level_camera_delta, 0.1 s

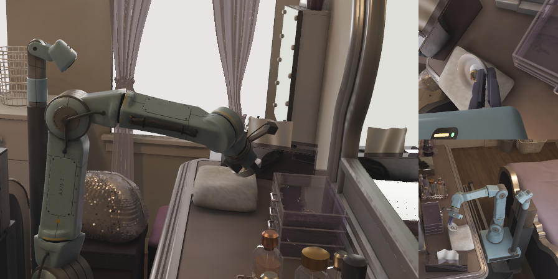R 139 429 1269, 49 64 60, 62 22 -75, 5. Base. Camera 537, 2 27 96, 100 -6 0

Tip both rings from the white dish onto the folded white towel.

R502496509493484479495 B500500500
